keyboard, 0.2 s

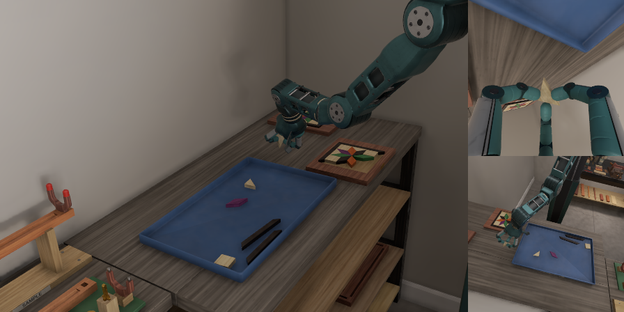R 121 703 1585, -24 71 66, -73 -59 36, 20, tips 0 -19 136, 16 9 136, -15 9 136. Base. Camera 791, -2 43 90, 100 5 0

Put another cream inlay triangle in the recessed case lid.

> d52 f17 s6 k7 q8 l10 x2
